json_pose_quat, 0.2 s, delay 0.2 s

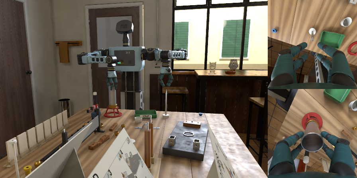R 433 -14 227, 0 0 -100, 78 63 0, 44, tips 19 -30 131, 19 30 131, -19 30 132, -19 -30 131. L 397 402 259, 0 0 -100, 39 -92 0, 26, tips 19 21 131, 19 -21 131, -19 -21 131, -19 21 131. Base. Camera 1966 551 514, -95 -24 -18, -24 97 -1
{"right": {"position": [0.433, -0.014, 0.227], "rotation": [0.000, -0.432, -0.902, -0.001], "gripper": 0.044, "thumb": [0.019, -0.030, 0.131], "index": [0.019, 0.030, 0.131], "middle": [-0.019, 0.030, 0.132], "ring": [-0.019, -0.030, 0.131]}, "left": {"position": [0.397, 0.402, 0.259], "rotation": [0.001, -0.980, -0.198, -0.001], "gripper": 0.026, "thumb": [0.019, 0.021, 0.131], "index": [0.019, -0.021, 0.131], "middle": [-0.019, -0.021, 0.131], "ring": [-0.019, 0.021, 0.131]}, "base": [0.000, 0.000, 0.000]}

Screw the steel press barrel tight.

{"right": {"position": [0.435, -0.014, 0.223], "rotation": [0.002, -0.494, -0.869, -0.002], "gripper": 0.024, "thumb": [0.019, -0.004, 0.122], "index": [0.019, -0.007, 0.116], "middle": [-0.019, -0.008, 0.116], "ring": [-0.019, 0.008, 0.115]}, "left": {"thumb": [0.019, 0.021, 0.132]}}
